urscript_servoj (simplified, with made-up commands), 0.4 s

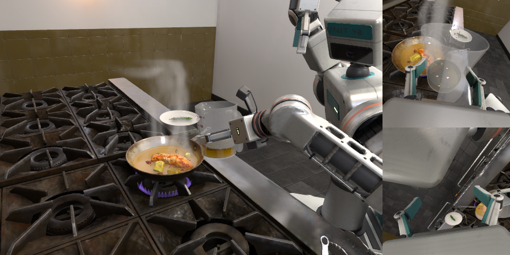R joints 158 -2 -77 69 -100 149 -152, 339 54 327, 0 0 -100, 0 100 0, 144. L joints -40 85 78 126 -84 62 -29, 547 358 118, 63 -58 -52, -68 -73 0, 108. Torso joints 174. Camera 459 1070 465, 21 -89 -41, -97 -24 3
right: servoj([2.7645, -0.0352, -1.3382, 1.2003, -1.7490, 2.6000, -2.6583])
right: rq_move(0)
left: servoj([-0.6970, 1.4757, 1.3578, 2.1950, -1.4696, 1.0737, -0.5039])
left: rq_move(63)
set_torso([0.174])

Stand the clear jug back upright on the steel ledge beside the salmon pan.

right: servoj([2.7658, -0.0351, -1.3382, 1.2008, -1.7493, 2.6002, -2.6583])
left: servoj([-0.7751, 1.3376, 1.2288, 2.3588, -1.2201, 0.7658, -0.7300])
left: rq_move(80)
